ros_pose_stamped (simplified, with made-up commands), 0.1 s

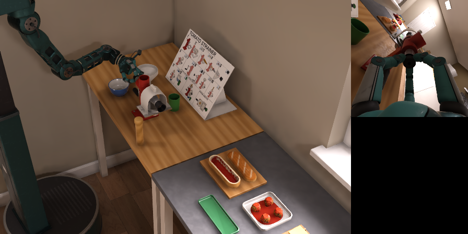R 506 -171 1031, -16 -99 -1, -90 14 41, 21, tips 0 -18 151, 16 9 151, -17 10 151. Base. Camera -489 -1812 2335, 47 62 -63, 80 -60 0
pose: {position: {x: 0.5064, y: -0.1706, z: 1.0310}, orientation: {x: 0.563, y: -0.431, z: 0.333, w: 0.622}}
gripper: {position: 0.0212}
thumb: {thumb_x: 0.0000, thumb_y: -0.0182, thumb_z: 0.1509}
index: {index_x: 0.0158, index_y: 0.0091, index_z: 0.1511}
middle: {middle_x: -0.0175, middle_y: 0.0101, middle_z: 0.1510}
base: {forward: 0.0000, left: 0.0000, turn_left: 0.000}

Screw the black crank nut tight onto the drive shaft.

pose: {position: {x: 0.5062, y: -0.1741, z: 1.0309}, orientation: {x: 0.528, y: -0.475, z: 0.381, w: 0.591}}
gripper: {position: 0.0061}
thumb: {thumb_x: -0.0010, thumb_y: 0.0068, thumb_z: 0.1359}
index: {index_x: -0.0182, index_y: -0.0029, index_z: 0.1281}
middle: {middle_x: 0.0185, middle_y: -0.0119, middle_z: 0.1200}
base: {forward: -0.0001, left: 0.0000, turn_left: 0.000}
